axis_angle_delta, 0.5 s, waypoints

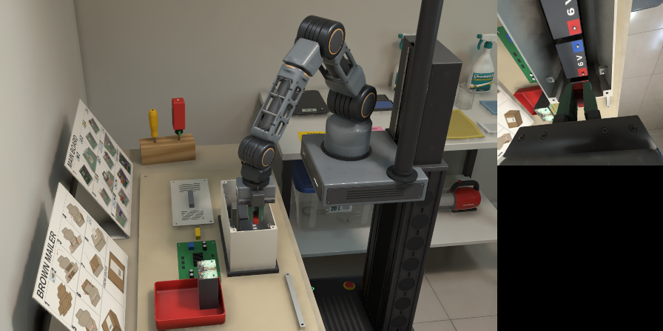R 390 304 983, 0 1 -100, -100 0 0, 13. Base. Camera 595 1575 1920, -12 -84 -52, -99 13 2

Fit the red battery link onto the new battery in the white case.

position: -0.7 0.5 -0.2; rotation: 0.66 0.75 -0.05 0.2; gripper: 0.0
base: 0.0 0.0 0.0
